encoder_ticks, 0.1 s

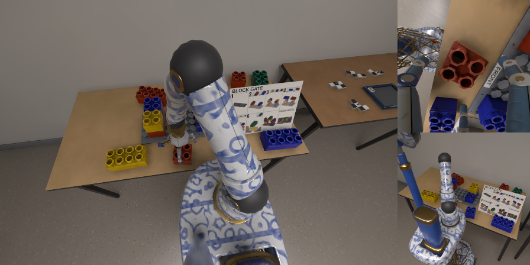R joints -31 33 1 130 -1 17 43, 352 184 124, 0 0 -100, 99 -17 0, 142, tips 0 -79 147, 68 40 147, -69 40 146. Torso joints 571. Base. Head -8 60. Camera 6 142 859, 50 -7 -87, -14 -99 0
1691,2426,2057,3524,2034,2242,2537,142,0,-79,147,68,40,147,-69,40,146,571,0,0,2048,1956,2730

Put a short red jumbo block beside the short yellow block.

1689,2462,2055,3518,2034,2211,2537,134,0,-74,147,64,38,147,-64,38,146,571,0,0,2048,1956,2730
